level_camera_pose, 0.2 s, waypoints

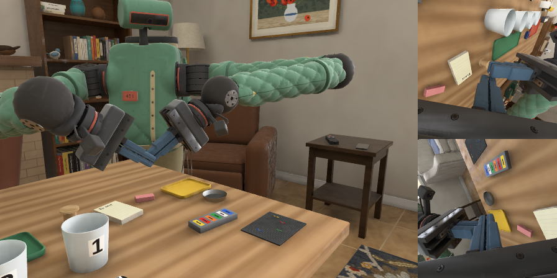R -124 164 597, 69 57 45, -49 82 -30, 1. L -120 164 625, -70 57 -42, -48 -82 -32, 1. Camera 297, 0 20 98, 100 0 0
R469541399569557545451582470001 L470541406430557458452418468001

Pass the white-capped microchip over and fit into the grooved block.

R469541399569557545451582470003 L470541407430557458452418468015
